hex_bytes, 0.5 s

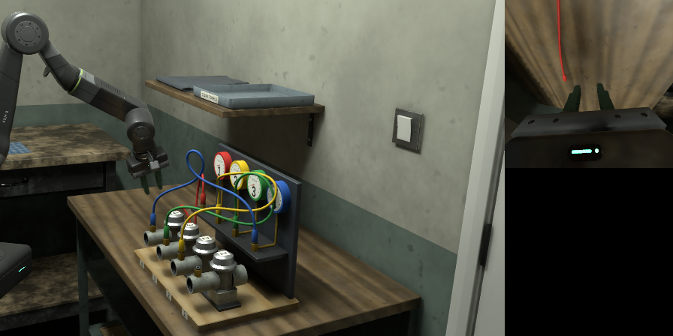R -272 542 1688, 9 91 41, -84 29 -45, 31. Base. Camera 648, 1 27 96, 100 -5 0

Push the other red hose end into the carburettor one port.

61D752A5F6506D4B7CB8E800800800
